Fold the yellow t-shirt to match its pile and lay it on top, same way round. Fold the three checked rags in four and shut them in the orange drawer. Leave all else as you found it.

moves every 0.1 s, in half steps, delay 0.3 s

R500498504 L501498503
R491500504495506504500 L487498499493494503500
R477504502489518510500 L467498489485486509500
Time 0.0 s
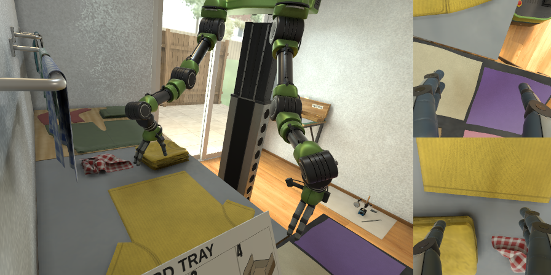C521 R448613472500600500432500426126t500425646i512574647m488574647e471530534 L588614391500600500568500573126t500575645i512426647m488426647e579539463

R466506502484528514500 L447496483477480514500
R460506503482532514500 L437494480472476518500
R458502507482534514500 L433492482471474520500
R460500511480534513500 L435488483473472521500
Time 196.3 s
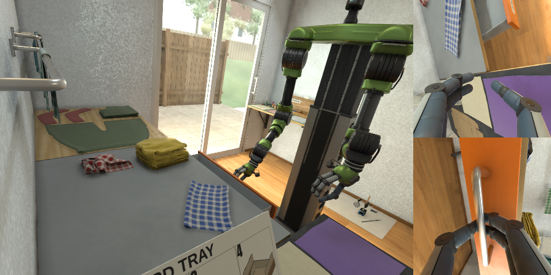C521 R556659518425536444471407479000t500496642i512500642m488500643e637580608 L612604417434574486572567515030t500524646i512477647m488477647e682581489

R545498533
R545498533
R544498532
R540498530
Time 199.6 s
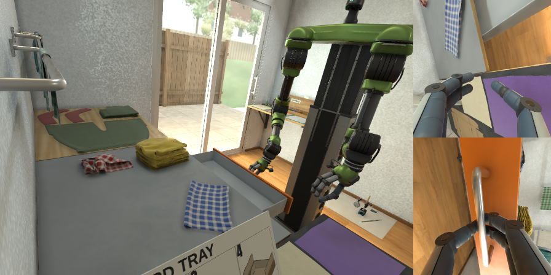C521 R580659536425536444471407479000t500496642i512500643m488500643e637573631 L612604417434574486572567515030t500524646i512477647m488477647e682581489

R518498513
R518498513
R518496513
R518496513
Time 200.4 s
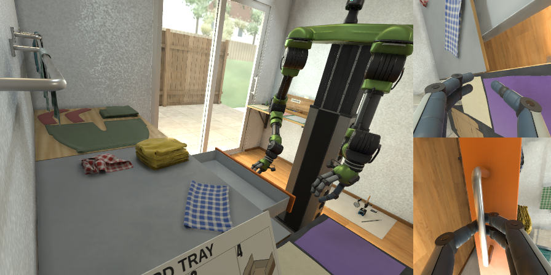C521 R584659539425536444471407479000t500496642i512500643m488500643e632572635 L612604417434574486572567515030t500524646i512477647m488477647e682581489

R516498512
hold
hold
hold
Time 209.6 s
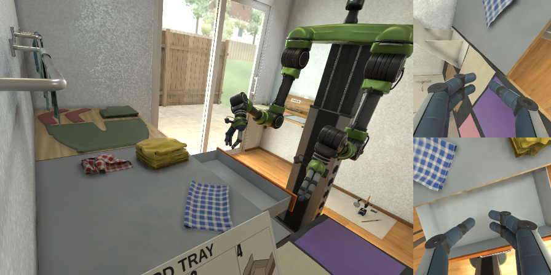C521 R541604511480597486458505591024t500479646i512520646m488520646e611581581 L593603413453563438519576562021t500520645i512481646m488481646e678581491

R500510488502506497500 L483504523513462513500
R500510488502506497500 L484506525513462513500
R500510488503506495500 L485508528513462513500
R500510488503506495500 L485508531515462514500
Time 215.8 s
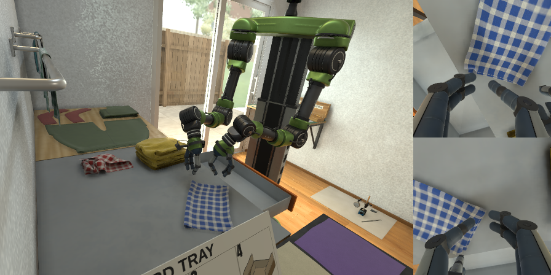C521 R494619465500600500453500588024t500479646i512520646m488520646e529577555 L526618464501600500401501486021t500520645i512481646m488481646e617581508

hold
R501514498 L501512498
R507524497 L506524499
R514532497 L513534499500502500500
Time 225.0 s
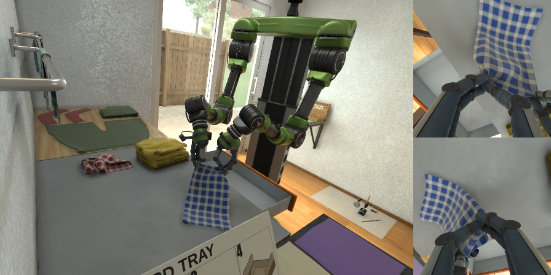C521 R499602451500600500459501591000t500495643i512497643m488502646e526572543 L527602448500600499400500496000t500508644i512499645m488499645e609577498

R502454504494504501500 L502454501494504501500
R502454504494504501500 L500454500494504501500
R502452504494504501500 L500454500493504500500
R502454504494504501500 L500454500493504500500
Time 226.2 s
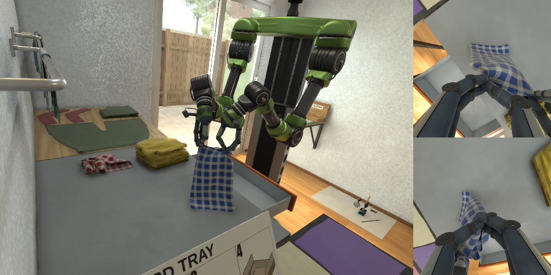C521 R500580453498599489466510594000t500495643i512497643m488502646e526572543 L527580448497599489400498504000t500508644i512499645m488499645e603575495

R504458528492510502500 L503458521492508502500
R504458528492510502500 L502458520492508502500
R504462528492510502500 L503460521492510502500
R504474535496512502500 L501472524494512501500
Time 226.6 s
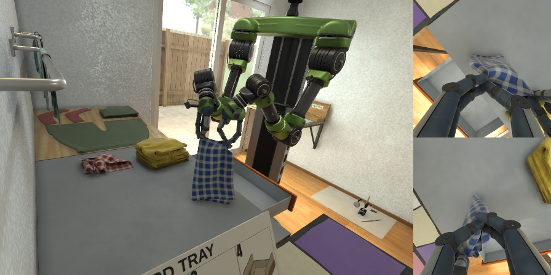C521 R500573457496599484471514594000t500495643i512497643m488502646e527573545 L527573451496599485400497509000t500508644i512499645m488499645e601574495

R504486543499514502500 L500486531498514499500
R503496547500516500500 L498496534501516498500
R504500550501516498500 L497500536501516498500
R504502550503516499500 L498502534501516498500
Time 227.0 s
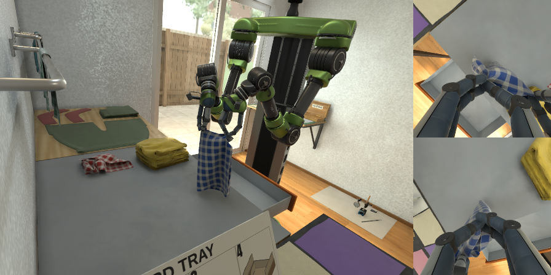C521 R500567462494598480477518596000t500495643i512497643m488502646e528575548 L527567454493598481401496515000t500508644i512499645m488499646e600574496

R504500550503516499500 L499502535503516499500
R504500550503516499500 L498500537503516499500
R504502550503516499500 L498500537502516501500
R504502550503516499500 L497500536502518501500
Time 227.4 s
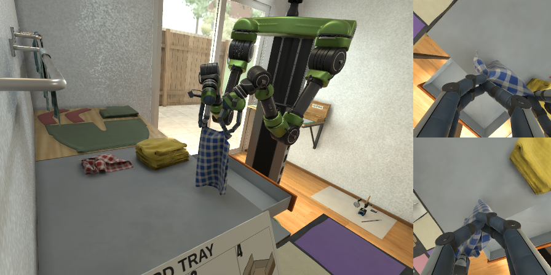C521 R501567470493598481486517597000t500496643i512497643m488502646e530577553 L526567460493598482403497524000t500508644i512499645m488499645e600574497

R505502548503518499500 L498502534503518499500
R505500548503518499500 L498502534501518498500
R505502548503516499500 L497502536501516498500
R504502550503516499500 L497502536503516499500
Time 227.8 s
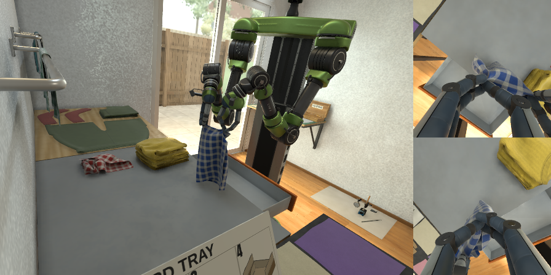C521 R501568479491598483495516599000t500496643i512497643m488502646e532579558 L525568466491598484406497534000t500508643i512499645m488499645e600574499

R503502547503516499500 L498500534503516499500
R502500534 L501500524
L501500513
R501498506500502500500
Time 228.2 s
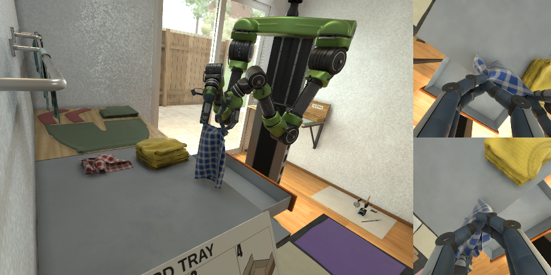C521 R502568487490598486505515599000t500496643i512497643m488502646e535580564 L524568471490599486410497543000t500508643i512499645m488499645e600575500

R502498501
hold
hold
L503498502
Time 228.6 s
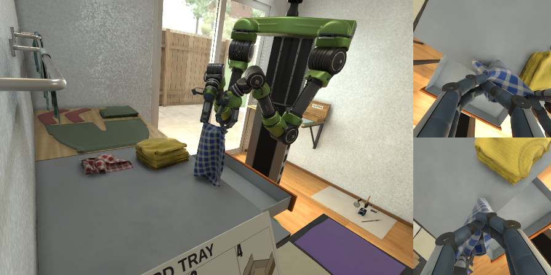C521 R502568490490599486508515599000t500496643i512497643m488502646e535581565 L524568474490599487411497546000t500508643i512499645m488499645e600575500

B499501499
B498507496
B495518491
B492529484
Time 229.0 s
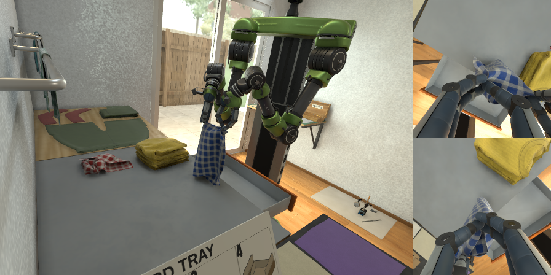C521 R502568490490599486509515599000t500496643i512497643m488502646e535581565 L524568474490599487411497546000t500508643i512499645m488499645e600575500

B489539478
B487548474
B485556470
B484561467
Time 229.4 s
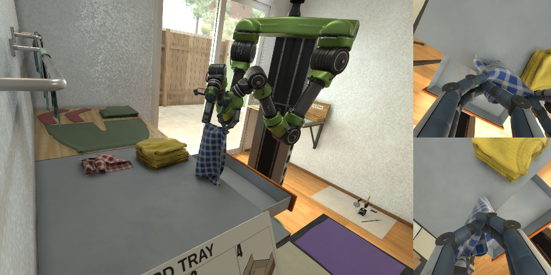C521 R507568490490599487512515598000t500496643i512497643m488502646e546581564 L529568474490599487413497549000t500508643i512499645m488499645e608575497

B483564464
B483566464
B483565464
B483562466
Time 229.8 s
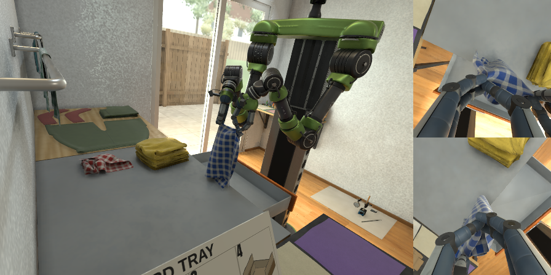C521 R524568489488599488521515597000t500496643i512497643m488502646e570581559 L545568471488599488418497556000t500508643i512499645m488499645e625575486

B484557468
B486551472
B489543476
B491533482
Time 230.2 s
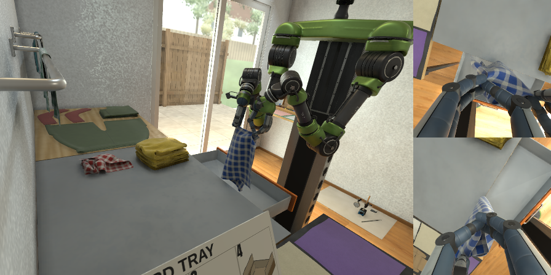C521 R543568487487599489531514594000t500496643i512497643m488502646e595581552 L561568466487599490424497565000t500508643i512499645m488499645e642575474

B494522488
B497511494
hold
hold
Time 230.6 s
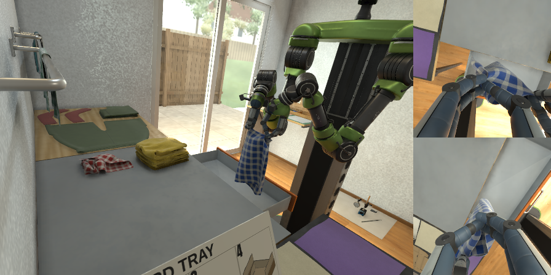C521 R554568484486599490537514592000t500496643i512497643m488502646e608581547 L571568462486599491428497569000t500508643i512499645m488499645e651575466

hold
hold
hold
hold
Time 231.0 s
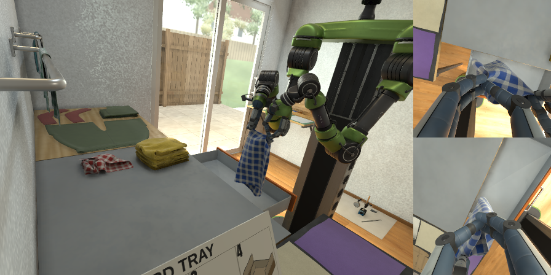C521 R554568485487599490537515592000t500496643i512497643m488502646e609581546 L571568463487599491429497570000t500508643i512499645m488499645e652575466

hold
hold
hold
hold
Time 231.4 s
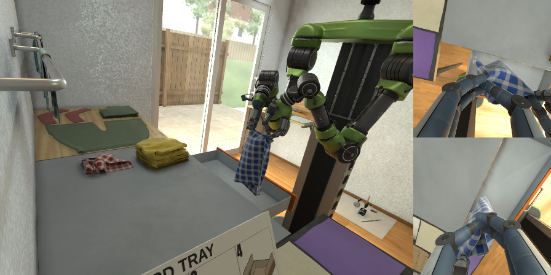C521 R555568484486599490537515592000t500496643i512497643m488502646e609581546 L572568462486599491429497570000t500508643i512499645m488499645e652575466

hold
hold
hold
hold
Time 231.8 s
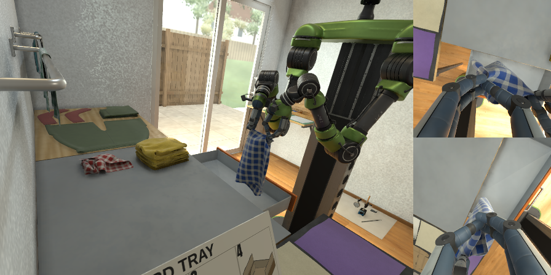C521 R555568484487599490537515592000t500496643i512497643m488502646e609581546 L571568463487599491429497570000t500508643i512499645m488499645e652575466

hold
hold
hold
hold
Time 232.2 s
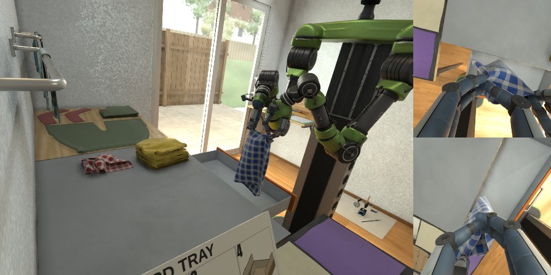C521 R555568484486599490537515592000t500496643i512497643m488502646e609581546 L571568463486599491429497570000t500508643i512499645m488499645e652575466

hold
hold
hold
hold
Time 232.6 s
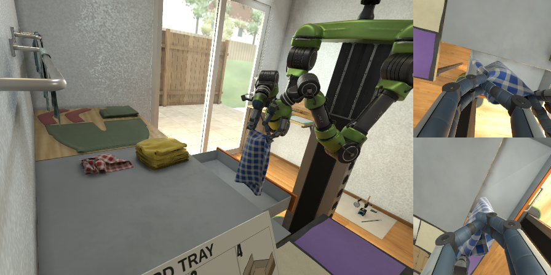C521 R555568484487599490537515592000t500496643i512497643m488502646e609581546 L571568463486599491429497570000t500508643i512499645m488499645e652575466

hold
hold
R498516499501500498500 L498516499501500498500
R493534496505500496500 L493534496503500495500
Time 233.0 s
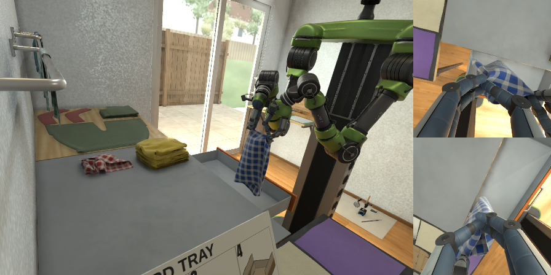C521 R555568484487599490537515592000t500496643i512497643m488502646e609581546 L571568463486599491429497570000t500508643i512499645m488499645e652575466

R490548494506502494500 L488548493506502494500
R488552493506502494500 L486550491506502494500
R487552494504502493500 L486552491506502494500
R487552494504502493500 L486552491504502493500
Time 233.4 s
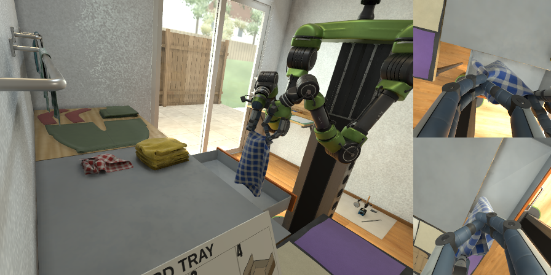C521 R554571484488599491537513592000t500496643i512497643m488502646e610581547 L571572462488599492429497570000t500508643i512499645m488499645e653575466

R487552494504502493500 L486552491504502493500
R488552493504502493500 L486552491504502493500
R488552493503500495500 L486552491506500494500
R486550491505500496500 L486550491505500496500
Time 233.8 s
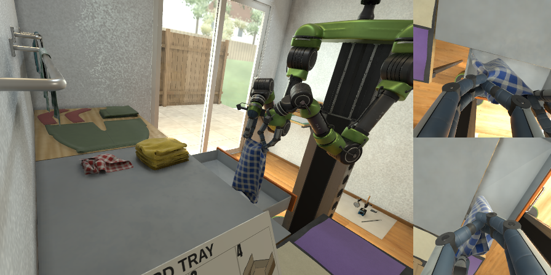C521 R552580483492600494539508592000t500496643i512497643m488502646e611581549 L568580461492600495429498571000t500508643i512499645m488499645e654576465

R481542488505500496500 L484542488505500496500
R479532484503500495500 L479532484503500495500
R474526481503500495500 L475526480503500495500
R474524481503500495500 L473524479
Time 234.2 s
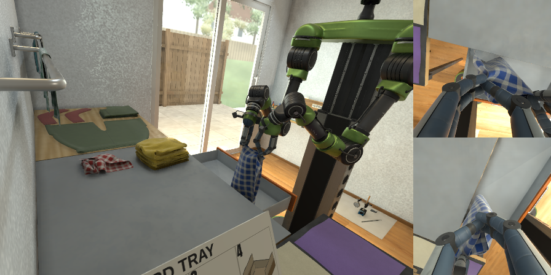C521 R549589481496600497540504592000t500496643i512497643m488502646e611581549 L565589459496600498429498571000t500508643i512499645m488499645e654576464

R472524480503500495500 L475522480502500497500
R477520481502500497500 L477520481502502497500
R484514488 L484514488
R493506493 L493508493501500498500
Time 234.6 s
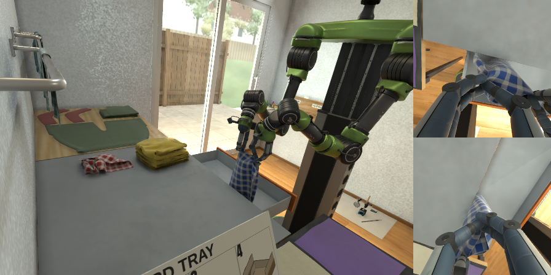C521 R545594478499600500540501592000t500496643i512497643m488502646e607580546 L561594456499600500429499571000t500508643i512499645m488499645e650574462

R498500499
hold
hold
hold
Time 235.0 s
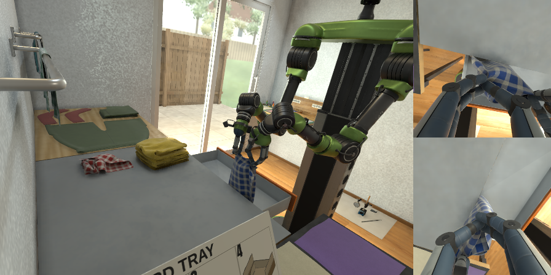C521 R542597476500600500540500592000t500496642i512497643m488503646e606580544 L558597454501600501430500571000t500508643i512499645m488499645e648573461

hold
hold
B502500500
B509498500
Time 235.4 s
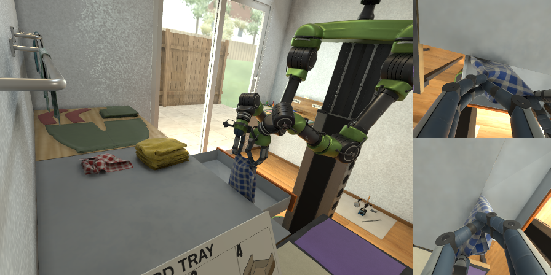C521 R542597476500600500540500592000t500496642i512497643m488503646e606580545 L558597454500600501429500571000t500508643i512499645m488499645e648573461

B521496499
B534494498
Rm500477486 B543492497
B546491498
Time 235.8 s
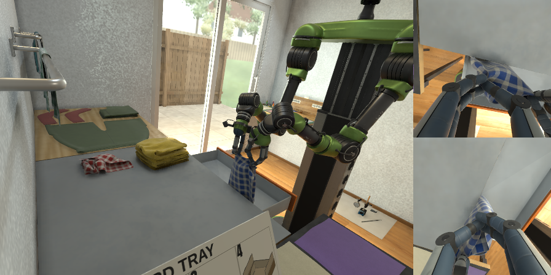C521 R541596475500600500540500592000t500496642i512497643m488503646e602580543 L557596453500600501429499571000t500508643i512499645m488499645e644573460

B544491498
B538493498
B527495498
B514498499
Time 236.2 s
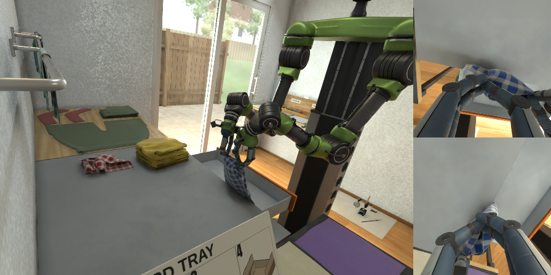C521 R522597467500600500540500592000t500496642i512497643m488503646e585580535 L538597445501600501430500571000t500508643i512499645m488499645e627573452

hold
hold
hold
hold
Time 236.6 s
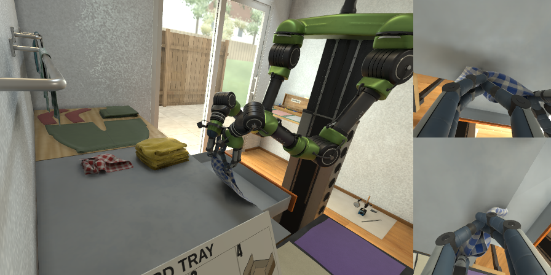C521 R513597464500600500541500591000t500496642i512497643m488503646e579580532 L529597442501600501430500572000t500508643i512499645m488499645e620573448

hold
hold
hold
hold
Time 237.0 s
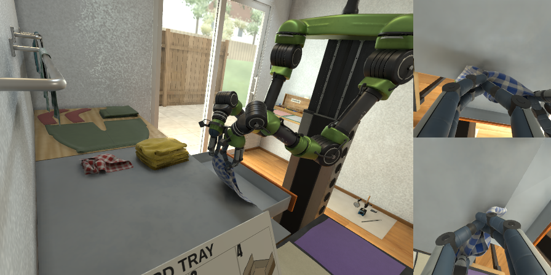C521 R514597464500600500541500591000t500496642i512497643m488503646e579580532 L530597442500600501430500572000t500508643i512499645m488499645e620573448

hold
hold
hold
R495510492501500498500 L495510492501500498500
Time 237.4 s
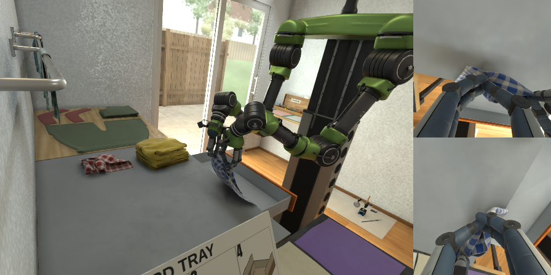C521 R514597464500600500541500591000t500496642i512497643m488503646e579580532 L530597442500600501430500572000t500508643i512499645m488499645e620573448

R492520486 L492520486
R491528480502500497500 L491528480502500497500
R489528479 L491528480
R489528479504500498500 L491530480504500498500
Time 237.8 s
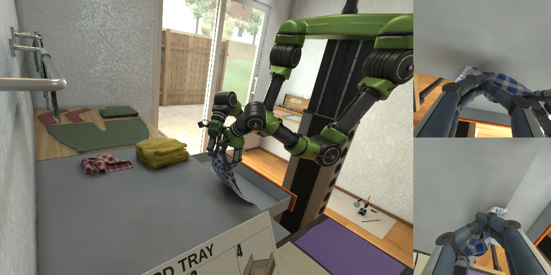C521 R514598464501600500541499591000t500496642i512497643m488503646e578579531 L530598441501600501430500572000t500508643i512499645m488499645e620572448

R489530479 L491530480
R489530479502498497500 L491530478504498498500
R489530479 L491530478502498497500
R489530479502498497500 L489530479
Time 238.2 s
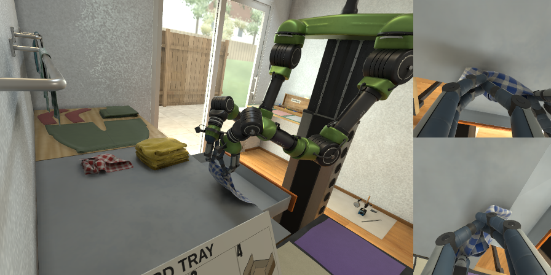C521 R512603460502600502541497591000t500496642i512497643m488503646e576579529 L528603438503600503430500572000t500508643i512499645m488499645e618572446

R488530481 L491530480502500497500
R490530482504500498500 L491530480
R490530482 L491528480502500497500
R489530484502500497500 L490530482502500497500
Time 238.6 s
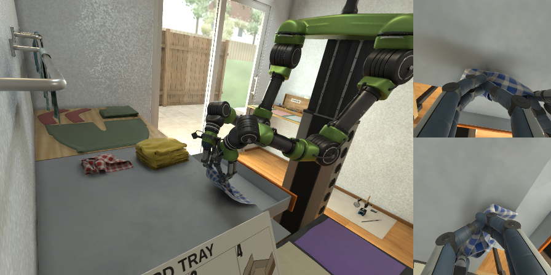C521 R509608456504600504540495592000t500496642i512497643m488503646e574578527 L526608434505600504430500571000t500508643i512499645m488499645e616570444

R488532485503500495500 L488532485503500495500
R486532489503500495500 L489532488505500496500
R486532489503500495500 L488532490505500496500
R486532491503500495500 L488532490503500495500
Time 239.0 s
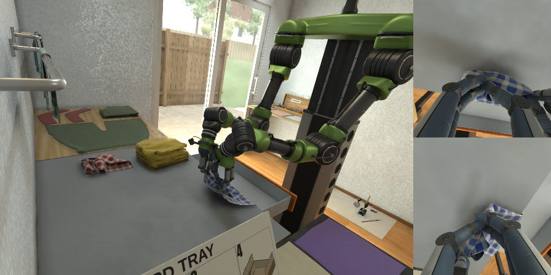C521 R508614453506600505540493592000t500496642i512497643m488503646e572576524 L524614431507600506430501571000t500508643i512499645m488499645e614568443

R488532490503500495500 L488532490503500495500
R488532490503500495500 L488532490503500495500
R488532490503500495500 L488532490503500495500
R488534490505500496500 L488532490503500495500
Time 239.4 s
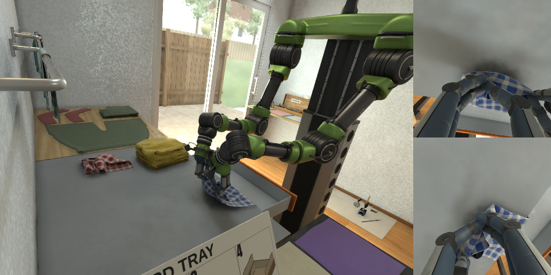C521 R505619451510599508539489591000t500496642i512497643m488503646e569575522 L521619429510599508430501571000t500508643i512499645m488499645e609565441

R488530490505500496500 L488530490505500496500
R492522495 L493522493
R497510498501500498500
R502502501 L503502499500500500500
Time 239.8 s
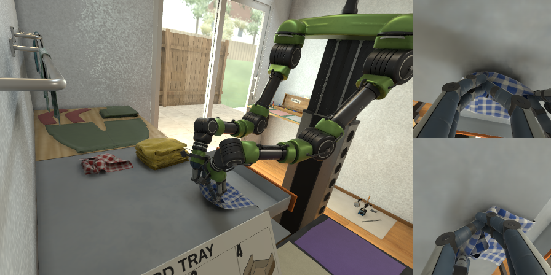C521 R503625450513599510539486591000t500496642i512497643m488503646e565573519 L519625428513599510430502571000t500508643i512499645m488499645e605561438

hold
hold
hold
hold
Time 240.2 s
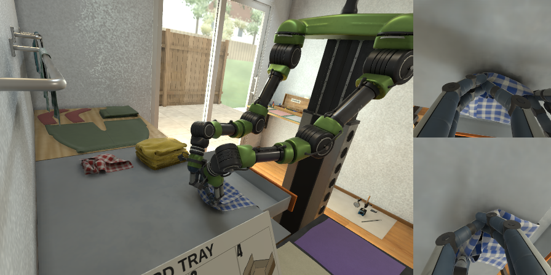C521 R502627449514598511539484591000t500496642i512497643m488503646e564572518 L518627427514598512430502571000t500508643i512499645m488499645e603560437

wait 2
Rt500522486i500485491m500479487 Lt500475484i500519488m500520488
Rt500509494i500499497m500493494 Lt500488493i500505495m500506495
Rt500486501i500518502m500515499 Lt500510500i500483500m500484500
Rt500475503i500525502m500524500 Lt500523502i500472501m500473501
Rt500470504i500529503m500524501 Lt500527503i500472502m500472502
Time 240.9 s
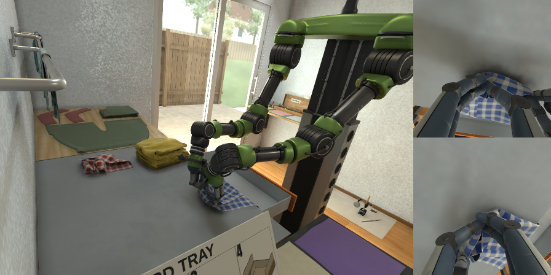C521 R502627449514598511539484591000t500496642i512497643m488503646e564572518 L518627427514598512430502571000t500508643i512499645m488499645e603560437

Rm500520501 L502498501t500519502i500480501m500479501
Rt500491501m500510501 Lt500507500i500491500m500491500
Rt500498500 Lt500501500i500497500
Rt500501500m500501500 Lt500499500
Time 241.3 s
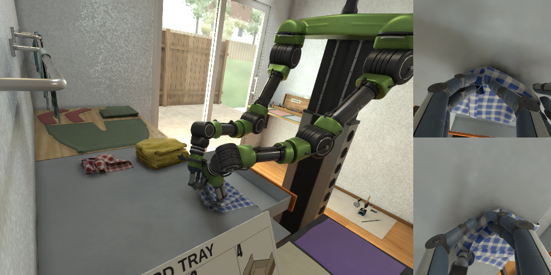C521 R502627449514598511539484591034t500473645i512523646m488524646e564572518 L518627427514598512430502571037t500529645i512474646m488475646e603560437

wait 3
R499492502497500501500 L502492497499500502500
R487476506495500504500 L501476487495500504500
R476460508493500507500 L502460475493500507500
R466448512491500511500 L501448468491500511500
